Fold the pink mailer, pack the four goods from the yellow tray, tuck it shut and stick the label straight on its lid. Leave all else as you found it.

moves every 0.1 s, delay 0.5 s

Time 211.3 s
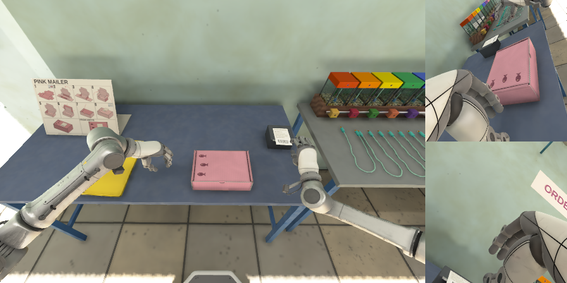C549 R585645370506550586503413550028t515529634i525573635m506573635r489573631e636608255 L450647347508600504414509450032t515474634i525426635m507426635r489425631e376617263 E500548

R501511516499500500500t500501500i500498500m500498500
R501504516t500502500i500498500m500499500
R502500516t500498500e494498516
R501499516t499500500
R501500514t500504499i500498500m500499500
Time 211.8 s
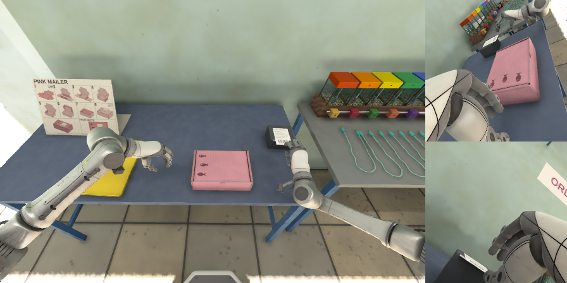C549 R586659379506552585503414552025t515531634i525572635m506572635r489571631e629614262 L450647347507600504414509450032t515474634i525426635m507426635r489425631e376617263 E500548

R500500510t501509498i499495499m500497500
R500499505t501510497m500497499
Rt499496501i500501500m500501500
Ri501503501m500501501
Rt499494502i501502501m500500501r500499500
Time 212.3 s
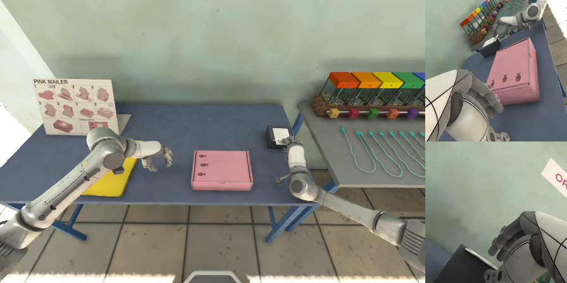C549 R587663388505552585503415552022t516532634i525570635m506571635r489570631e624615270 L450647347507600504414509450032t515474634i525426635m507426635r489425631e376617263 E500548

Rt500502501i500497501m500496501r500496500
Ri500495500m500495500r500496500
Rt501504500i500495500m500494500r500496500
R500499499t501505500i500494500m500494500r500496500
Ri500495500m500494500r500496500
